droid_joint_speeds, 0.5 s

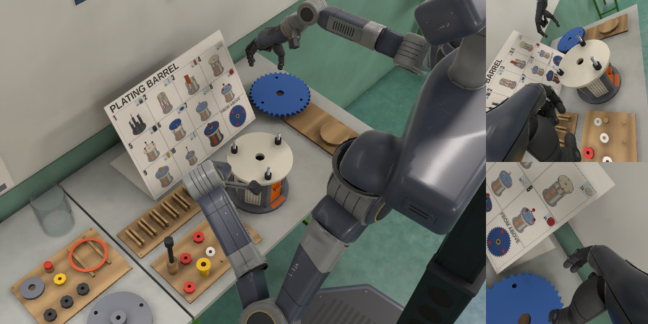R joints 44 53 -62 58 59 -55 -24, 638 -289 129, 1 0 -100, 92 40 1, 71, tips 14 4 125, 24 90 126, 6 90 125, -10 40 65, -21 39 59. L joints 80 49 -87 108 74 -74 -38, 409 206 190, 0 0 -100, -50 87 0, 20, tips 16 -22 106, 17 -71 108, 6 -44 74, -10 -40 66, -22 -39 59. Torso joints 718. Base. Camera -102 819 1331, 37 -50 -78, -79 -61 2

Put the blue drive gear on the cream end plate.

[-0.09, -0.17, 0.00, -0.18, -0.26, 0.29, 0.27, 0.05, 0.000, -0.007, 0.000, 0.000, 0.007, 0.000, 0.000, 0.007, 0.000, 0.000, 0.000, 0.000, 0.000, 0.000, 0.000, 0.00, 0.00, 0.00, 0.00, 0.00, 0.00, 0.00, 0.79, 0.000, 0.000, 0.000, 0.000, 0.000, 0.000, 0.000, 0.000, 0.000, 0.000, 0.000, 0.000, 0.000, 0.000, 0.000, 0.000, 0.000, 0.000, 0.000]
